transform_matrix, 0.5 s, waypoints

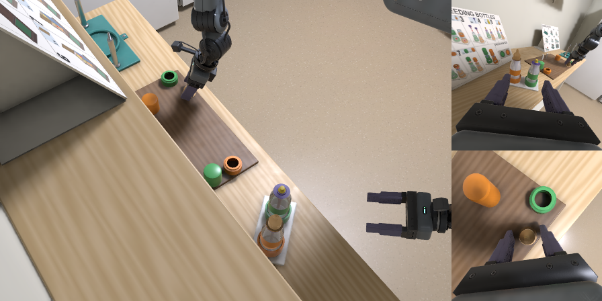R 185 -580 36, 17 -37 -91, -92 -40 0, 54. L 379 44 181, 33 -92 -21, -94 -34 0, 66. Base. Camera 977 -1 1197, -47 -27 -84, -50 86 1
right matrix: 0.364 -0.917 0.165 0.185 -0.838 -0.400 -0.370 -0.580 0.406 -0.004 -0.914 0.036; gripper: 0.054
left matrix: 0.071 -0.940 0.332 0.379 -0.200 -0.340 -0.919 0.044 0.977 -0.001 -0.212 0.181; gripper: 0.066
base: 0.000 0.000 0.000

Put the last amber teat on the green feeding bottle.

right matrix: 0.367 -0.916 0.159 0.186 -0.836 -0.400 -0.376 -0.583 0.408 0.005 -0.913 0.031; gripper: 0.051
